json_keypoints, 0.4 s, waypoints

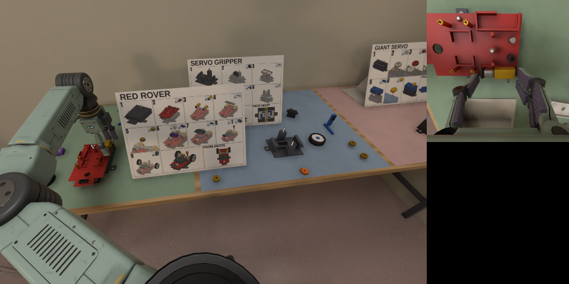R 789 316 61, 0 0 -100, 100 1 0, 74. Base. Head -8 45. Camera 237 -11 572, 70 -10 -71, -14 -99 0
{"arm": {"points": [788.3, 315.4, 181.1, 741.7, 315.2, 61.0, 835.5, 316.1, 61.2]}, "base": [0.0, 0.0, 0.000], "head": [-0.139, 0.784]}

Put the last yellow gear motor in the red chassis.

{"arm": {"points": [788.9, 320.4, 201.1, 742.6, 320.2, 81.0, 835.9, 321.0, 81.3]}, "base": [-0.2, 0.3, 0.000], "head": [-0.133, 0.783]}
